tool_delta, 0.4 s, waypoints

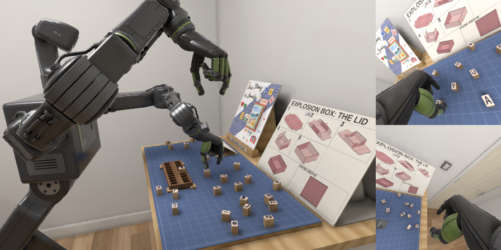R 52 81 621, -1 100 0, 96 1 -27, 21, tips 15 22 124, 16 72 125, 6 44 74, -10 40 66, -22 39 60. L 64 376 865, -1 100 1, -85 0 -52, 22, tips 15 -21 125, 15 -73 126, 6 -43 74, -10 -41 66, -21 -40 59. Base. Camera 456, -2 26 97, 100 7 0

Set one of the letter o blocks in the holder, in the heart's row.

R500499500500500500499t500500500i500500500m500500500r500500500l500500500 L594420508504523460499t500500500i500501500m500500500r500500500l500500501 B500500500
